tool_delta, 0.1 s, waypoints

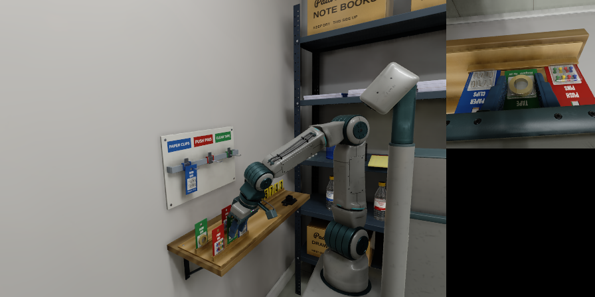R 24 404 766, -33 91 26, -62 0 -78, 41. Camera 470, -1 15 99, 100 5 0

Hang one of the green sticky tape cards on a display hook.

R529464453500500500498
